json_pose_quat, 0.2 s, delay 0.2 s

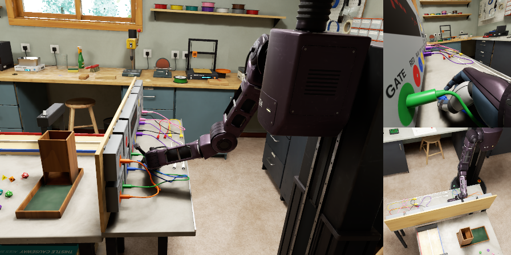R 454 -443 17, 59 -45 -68, -54 -84 8, 12, tips 12 22 105, 13 56 106, 6 37 62, -8 34 56, -17 33 50. Base. Camera 348 619 611, -8 -92 -38, -100 6 6
{"arm": {"position": [0.454, -0.443, 0.017], "rotation": [0.151, 0.882, -0.244, 0.374], "gripper": 0.012, "thumb": [0.012, 0.022, 0.105], "index": [0.013, 0.056, 0.106], "middle": [0.006, 0.037, 0.062], "ring": [-0.008, 0.034, 0.056], "little": [-0.017, 0.033, 0.050]}, "base": [0.000, 0.000, 0.000]}

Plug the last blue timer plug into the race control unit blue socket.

{"arm": {"position": [0.457, -0.445, 0.008], "thumb": [0.012, 0.023, 0.105], "index": [0.012, 0.057, 0.106], "middle": [0.005, 0.037, 0.062], "little": [-0.017, 0.032, 0.050]}}
